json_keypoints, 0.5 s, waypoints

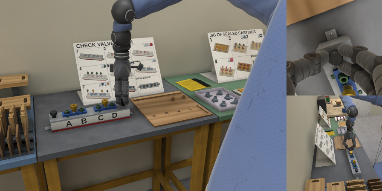R 710 -71 76, 1 -1 -100, -70 71 -1, 13, tips 0 -19 176, 15 15 177, -15 17 177. Camera -52 579 520, 65 -65 -39, -71 -70 0
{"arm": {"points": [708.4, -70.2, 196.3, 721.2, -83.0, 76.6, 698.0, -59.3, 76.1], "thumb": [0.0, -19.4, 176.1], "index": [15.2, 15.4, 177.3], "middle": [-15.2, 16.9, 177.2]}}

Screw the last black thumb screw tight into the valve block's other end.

{"arm": {"points": [707.1, -68.6, 196.0, 714.3, -77.3, 76.1, 701.8, -61.7, 75.9], "thumb": [0.0, 2.7, 166.1], "index": [15.2, 3.4, 172.7], "middle": [-15.2, 4.9, 173.0]}}
